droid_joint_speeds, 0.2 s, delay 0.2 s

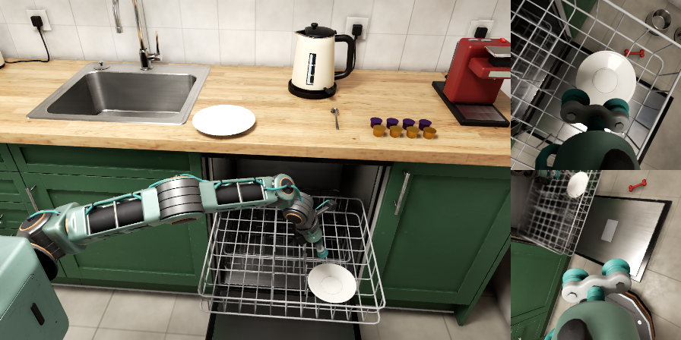R joints 130 40 89 118 57 -21 156, 473 -62 732, 32 56 -76, 55 -77 -33, 40. L joints 113 0 -43 56 -40 -26 -145, 754 419 515, 41 13 -90, 27 -96 -2, 40. Torso joints 338. Camera 620 -362 1359, -6 80 -59, 100 8 0

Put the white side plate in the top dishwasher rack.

[0.00, 0.00, 0.00, 0.00, 0.00, 0.00, 0.00, 0.00, 0.48, -0.32, -0.24, 0.68, 0.01, 0.08, 0.05, 0.00, 0.000]
